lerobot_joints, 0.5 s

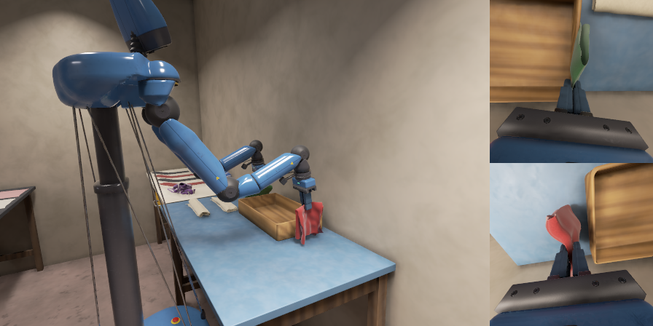R joints 6 29 88 1 -109 -8, 619 -266 159, 14 0 -99, -5 100 -1, 11. L joints -4 29 86 -5 -108 -2, 621 196 148, 13 8 -99, 7 99 9, 6. Torso joints 682. Base. Camera -11 -1195 541, 36 92 -17, 93 -37 -4
{"right_j1.pos": 5.6, "right_j2.pos": 29.5, "right_j3.pos": 87.6, "right_j4.pos": 0.8, "right_j5.pos": -109.2, "right_j6.pos": -8.4, "right_grip.pos": 12, "left_j1.pos": -4.3, "left_j2.pos": 29.4, "left_j3.pos": 85.6, "left_j4.pos": -5.5, "left_j5.pos": -108.1, "left_j6.pos": -2.2, "left_grip.pos": 6, "t1.pos": 682.0, "forward.pos": 0.0, "left.pos": 0.0, "turn_left.pos": 0.0}

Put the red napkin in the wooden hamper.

{"right_j1.pos": 5.6, "right_j2.pos": 29.5, "right_j3.pos": 87.6, "right_j4.pos": 0.8, "right_j5.pos": -109.1, "right_j6.pos": -8.4, "right_grip.pos": 8, "left_j1.pos": -10.0, "left_j2.pos": 29.4, "left_j3.pos": 81.6, "left_j4.pos": -10.2, "left_j5.pos": -105.7, "left_j6.pos": 2.5, "left_grip.pos": 5, "t1.pos": 682.0, "forward.pos": 0.0, "left.pos": 0.0, "turn_left.pos": 0.0}
